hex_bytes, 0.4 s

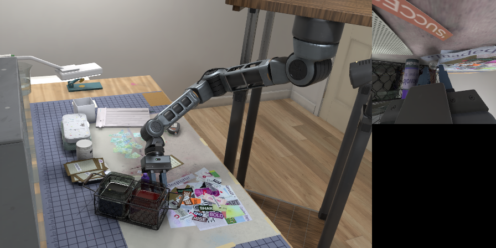R -27 823 1013, 19 63 -75, 92 14 36, 25. Camera 850, 4 48 88, 100 -8 0

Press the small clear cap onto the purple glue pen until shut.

86381484E800800800BBD
